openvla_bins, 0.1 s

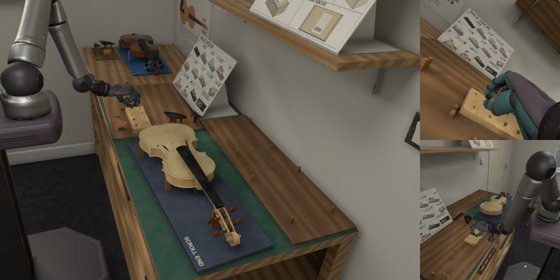R -333 -156 1588, 40 67 63, 84 -55 6, 9, tips 15 34 124, 23 59 125, 6 59 125, -10 40 66, -21 39 60. Base. Camera 775, 8 -85 -52

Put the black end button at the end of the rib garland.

128 129 127 124 124 135 24 128 128 128 128 128 128 128 128 128 128 128 128 128 128 128 128 128 128
